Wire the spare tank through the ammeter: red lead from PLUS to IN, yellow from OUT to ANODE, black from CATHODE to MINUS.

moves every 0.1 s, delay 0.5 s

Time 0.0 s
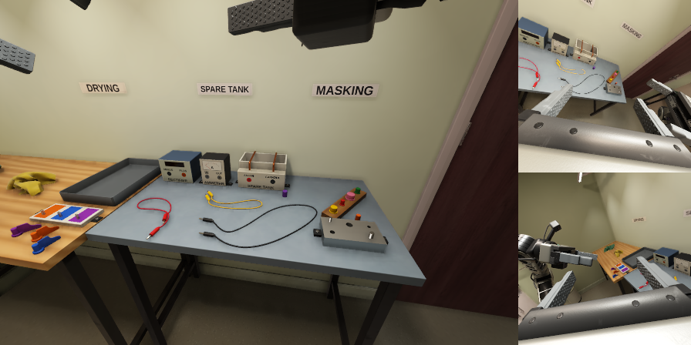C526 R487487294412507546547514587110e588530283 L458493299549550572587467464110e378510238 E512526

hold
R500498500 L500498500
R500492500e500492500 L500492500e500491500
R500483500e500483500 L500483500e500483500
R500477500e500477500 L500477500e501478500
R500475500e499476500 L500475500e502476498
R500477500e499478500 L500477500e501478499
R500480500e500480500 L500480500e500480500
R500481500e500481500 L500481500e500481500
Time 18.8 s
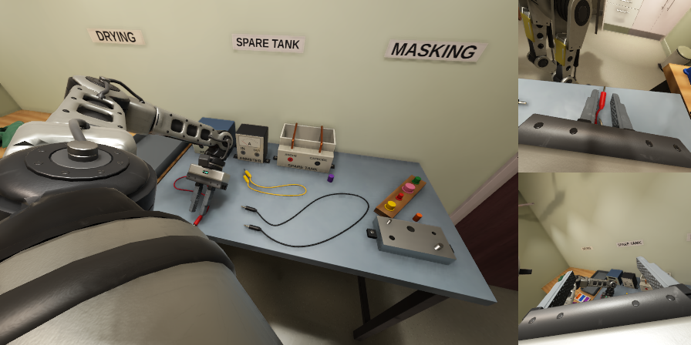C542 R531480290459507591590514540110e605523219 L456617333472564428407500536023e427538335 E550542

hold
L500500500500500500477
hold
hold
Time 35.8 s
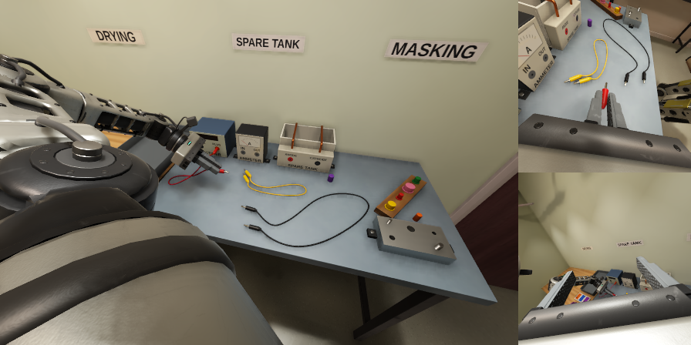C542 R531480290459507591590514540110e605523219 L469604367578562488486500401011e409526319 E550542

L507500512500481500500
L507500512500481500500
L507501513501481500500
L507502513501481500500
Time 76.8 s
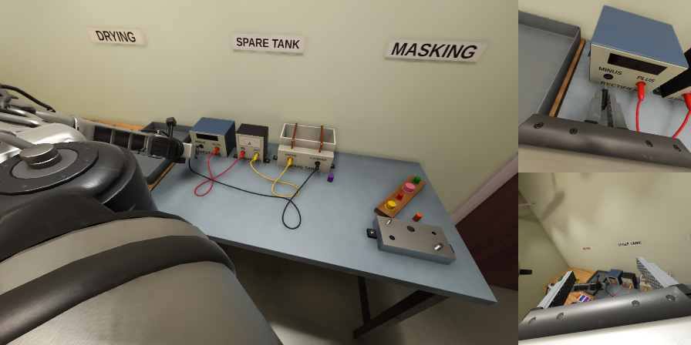C542 R531480290459507591591514540110e605523219 L439614404517564575597500477011e404533313 E550542

L502499504500501500500
L503499508500502500500
L503500509
L502500508
L502499508
L501500508
L501500506
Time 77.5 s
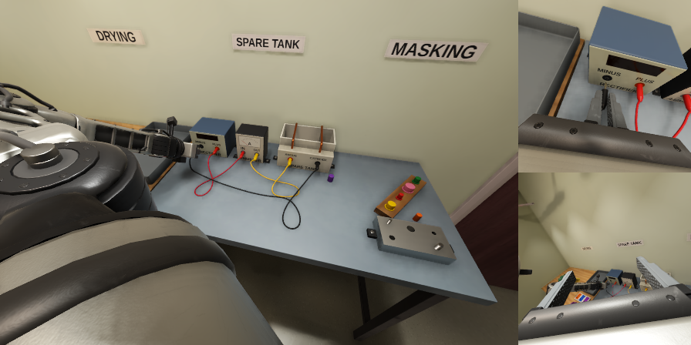C542 R531480290459507591591514540110e605523219 L440613406518564574597500476011e405533314 E550542

hold
hold
hold
L502500507
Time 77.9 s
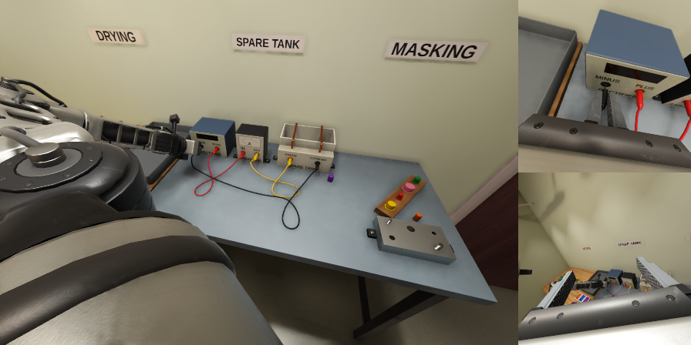C542 R531480290459507591591514540110e605523219 L440613409519564574597500475011e407533317 E550542

L504500513
L504500514
L504499515
L504499513
L503499512
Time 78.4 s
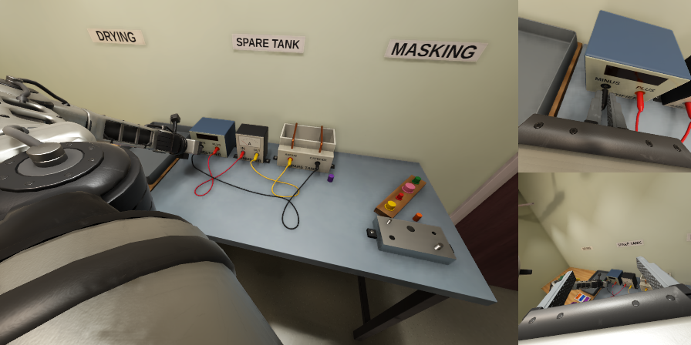C542 R531480290459507591591514540110e605523219 L440613410519564574597500475011e408532318 E550542

hold
hold
L502499506
L501499501
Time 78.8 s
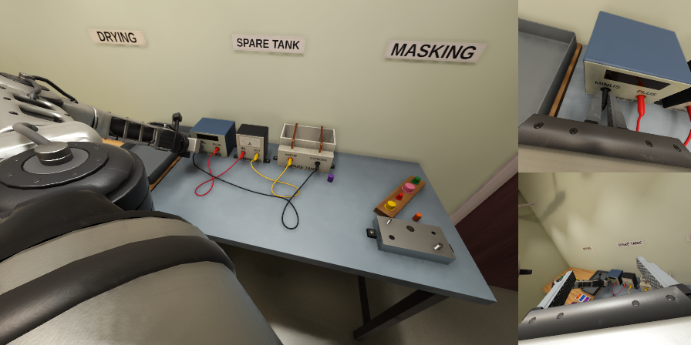C542 R531480290459507591591514540110e605523220 L441614413519565573597500475011e410532321 E550542

L501499500
L501499499
hold
hold
L501499499500501499519
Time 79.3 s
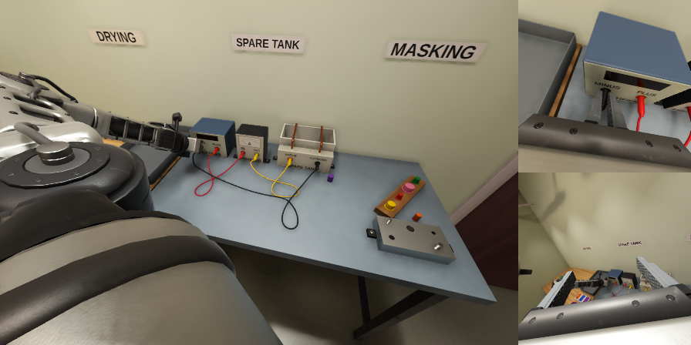C542 R531480290459507591591514540110e605523220 L441614412518565574597500475011e410532320 E550542

hold
hold
hold
L499497498
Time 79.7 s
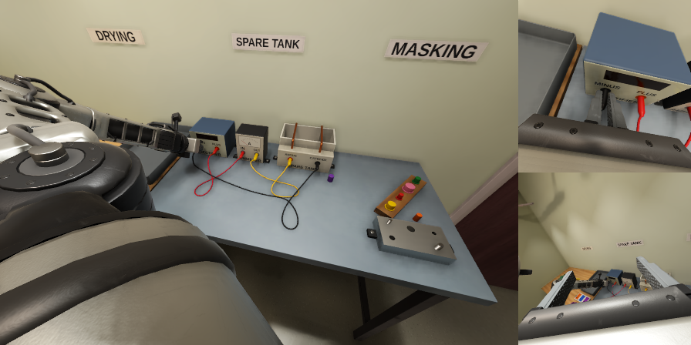C542 R531480290459507591591514540110e605523219 L441614412518564574597500476011e409532319 E550542

L498490494
Re500500500 L496480487499501500540e490485486
L494469480499503501540e488471480
L494462476499506501521e492458480
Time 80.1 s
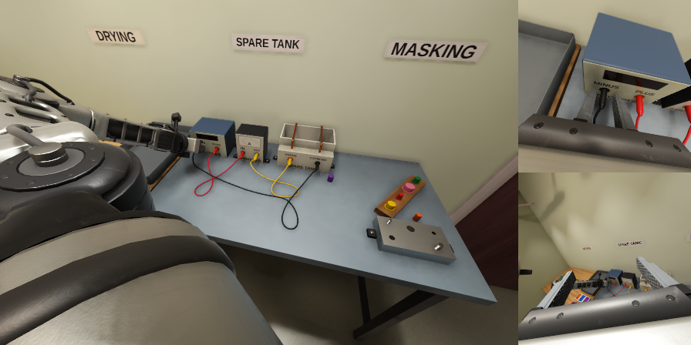C542 R531480290459507591590514540110e605523219 L441613411520564574597500475030e409532319 E550542

L494460475498508501500e499450482
L495461475497509500500
L495462474497509501500
L495467476497508501500
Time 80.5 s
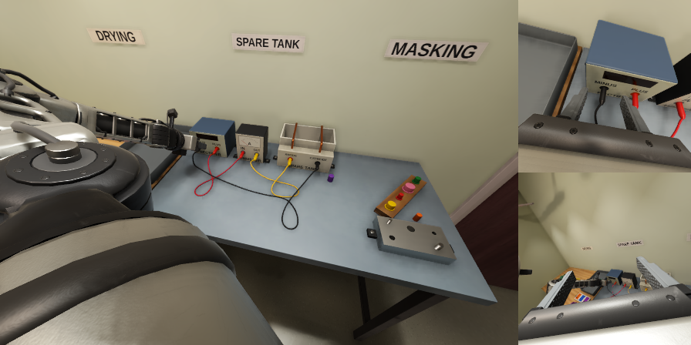C542 R531480290459507591590514540110e605523219 L440607407520565573597499474070e406529316 E550542

L497477483498506500500
L498487491499504500500
hold
L499500499
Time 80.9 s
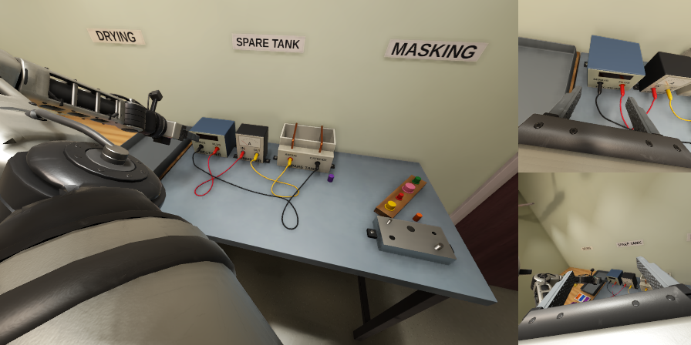C542 R531480291459507591591514540110e605523219 L437588395528568568592500461080e407503305 E550542

hold
hold
L500500500
hold
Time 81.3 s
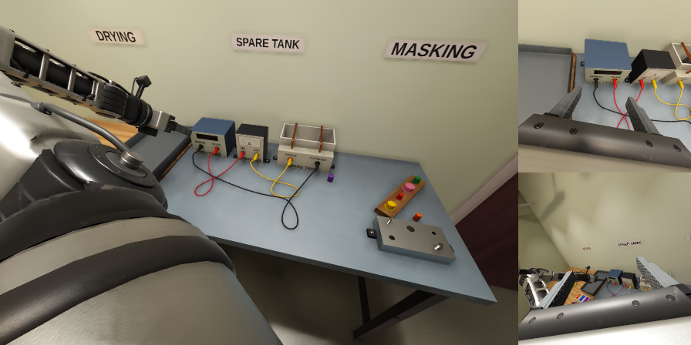C542 R531480290459507591590514540110e605523219 L436581390532569565590500456080e410494302 E550542

hold
hold
hold
hold
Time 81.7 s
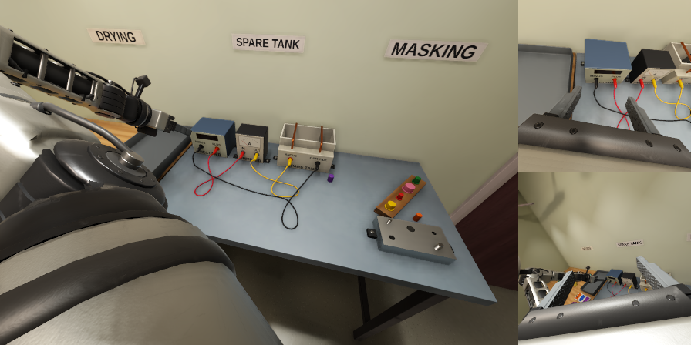C542 R531480290459507591590514540110e605523219 L436581390532569564590500455080e410494302 E550542

hold
hold
hold
hold
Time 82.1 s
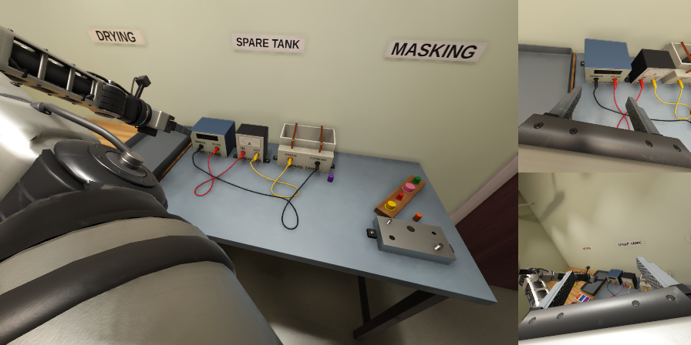C542 R531480290459507591591514540110e605523219 L436581390532569564590500455080e410494302 E550542

done
